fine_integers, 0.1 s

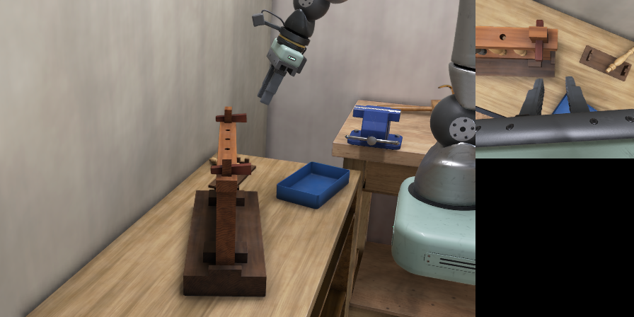R 450 13 275, 38 12 -92, 42 -90 6, 30. Base. Camera 134 1178 568, 29 -89 -34, -95 -31 2
45032,1310,27538,-29668,-6801,-6351,3020,0,0,0

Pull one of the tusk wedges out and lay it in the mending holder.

46895,4183,27482,-29468,-5303,-6774,3020,-1,3,0
